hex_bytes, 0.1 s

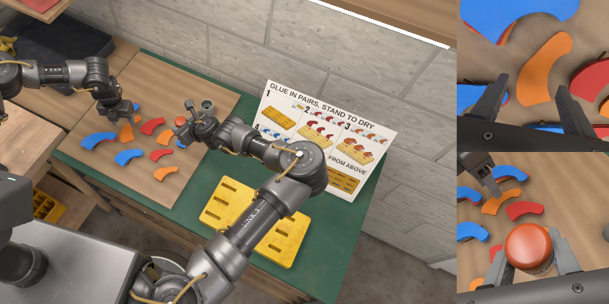R -155 957 572, -56 64 52, 67 0 74, 39. L -377 1053 639, 1 100 0, 99 -1 -11, 59. Base. Camera 1116, 1 90 44, 100 -1 0

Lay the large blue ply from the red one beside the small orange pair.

800800800800800800BCB7CA7AF7DF7FB8068AE77A800800800
